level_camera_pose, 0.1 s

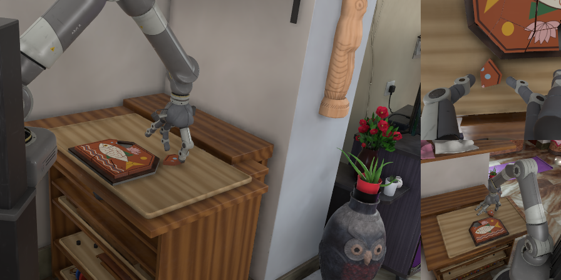R -54 653 1447, -2 100 3, -61 -4 79, 66, tips 0 -46 176, 30 125 157, 0 44 178, -30 125 157. Base. Camera 706, 4 38 92, 99 -10 0
R486663612498600503439496579066t500500500i500500500m500500500r500500500 B500500500

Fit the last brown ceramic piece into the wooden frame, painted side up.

R486665612498600503439496579060t500505500m500495500
